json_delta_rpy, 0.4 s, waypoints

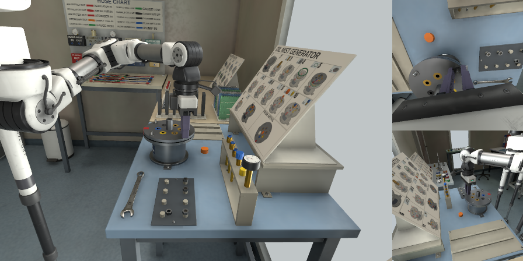R 627 13 963, 0 0 -100, -8 -100 0, 17. Camera 485 -579 1237, 26 88 -40, 96 -26 5

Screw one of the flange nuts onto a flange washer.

{"arm": {"position": {"x": 0.0, "y": 0.0, "z": 8.0}, "rotation": {"roll": 0.0, "pitch": -0.1, "yaw": 0.0}, "grip": 0.19}}
